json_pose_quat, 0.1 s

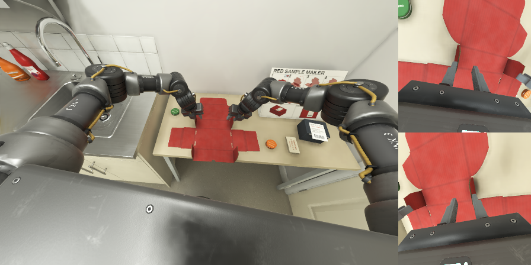R 635 -90 89, 25 26 -93, 13 -96 -24, 34. L 610 113 89, 30 -20 -93, 12 -96 24, 35. Base. Camera 110 13 699, 54 10 -84, 18 -98 0
{"right": {"position": [0.635, -0.090, 0.089], "rotation": [0.128, -0.982, -0.048, -0.132], "gripper": 0.034}, "left": {"position": [0.610, 0.113, 0.089], "rotation": [0.112, 0.980, 0.079, 0.146], "gripper": 0.035}, "base": [0.000, 0.000, 0.000]}

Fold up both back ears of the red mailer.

{"right": {"position": [0.632, -0.063, 0.063], "rotation": [0.177, -0.977, -0.041, -0.116], "gripper": 0.030}, "left": {"position": [0.614, 0.085, 0.064], "rotation": [0.158, 0.974, 0.083, 0.139], "gripper": 0.030}}
